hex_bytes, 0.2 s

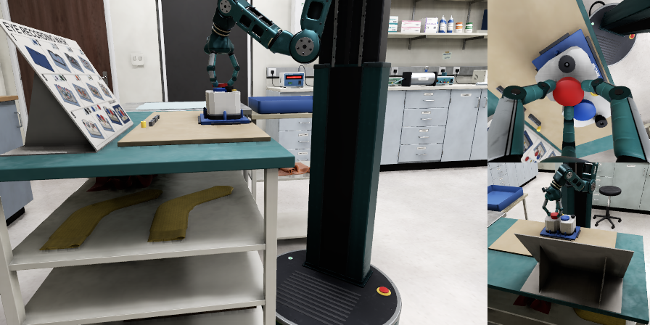R -81 17 1136, 0 100 0, 61 0 -79, 48, tips 0 -33 152, 27 16 152, -28 16 152. Base. Camera 1014, 0 26 97, 100 1 0

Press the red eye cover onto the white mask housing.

7FF8068308347F3805C7A80080F7F98017F4800800800800800800800
